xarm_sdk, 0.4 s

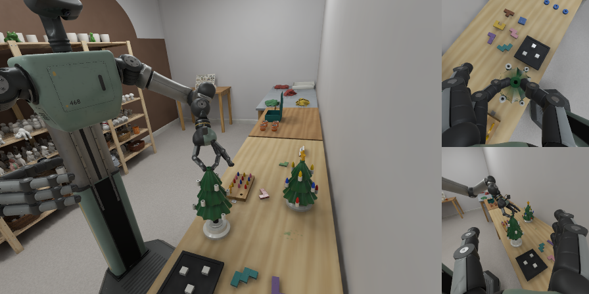R 534 -281 492, 22 97 -11, 97 -23 -3, 126, tips 0 -75 145, 23 74 147, 0 74 147, -23 74 147. L 579 121 303, 39 -45 -80, -77 -64 -2, 12, tips 0 16 144, 23 -79 145, 0 -14 146, -23 -89 140. Base. Camera 1010 -387 688, -53 73 -42, 83 55 -9
right.set_servo_cartesian([533.9, -281.0, 492.0, -164.4, -83.3, 61.4])
right.set_gripper_position(850)
right.move_thumb(0.0, -75.3, 145.1)
right.move_index(23.0, 73.6, 146.7)
right.move_middle(0.0, 73.6, 146.7)
right.move_ring(-23.0, 73.6, 146.7)
left.set_servo_cartesian([579.2, 120.7, 302.8, -178.8, -36.9, -51.1])
left.set_gripper_position(82)
left.move_thumb(0.0, 15.8, 144.0)
left.move_index(23.0, -78.6, 144.6)
left.move_middle(0.0, -14.0, 146.0)
left.move_ring(-23.0, -88.8, 140.2)
base.move(0.0, 0.0, 0.0)

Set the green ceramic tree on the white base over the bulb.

right.set_servo_cartesian([533.7, -281.1, 492.1, -164.6, -83.2, 61.6])
left.set_servo_cartesian([578.7, 120.6, 277.1, -178.8, -37.0, -51.1])
left.set_gripper_position(0)
left.move_thumb(0.0, -4.9, 133.9)
left.move_index(23.0, -78.7, 144.5)
left.move_middle(0.0, 18.2, 127.7)
left.move_ring(-23.0, -89.0, 140.3)
base.move(0.0, -0.2, 0.0)
